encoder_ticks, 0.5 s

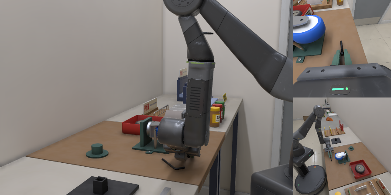R joints -49 59 119 -81 56 -3, 435 136 15, 54 -62 -57, -75 -66 0, 12. Torso joints 505. Base. Camera -367 689 375, 88 -43 -17, -44 -90 -1
1495,2715,3397,1131,2680,2011,12,505,0,0,2048

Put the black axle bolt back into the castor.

1529,2565,3419,1215,2614,1839,7,505,0,0,2048
